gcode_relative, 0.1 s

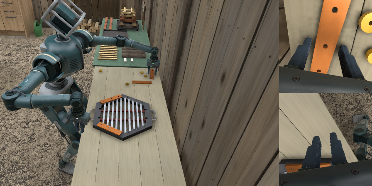R 365 -444 140, -1 0 -100, -100 -1 1, 18. L 554 500 18, 0 0 -100, -98 -19 0, 50. Base. Camera 851 -1198 1037, -18 79 -59, 96 28 7

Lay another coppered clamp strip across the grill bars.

G4 P0
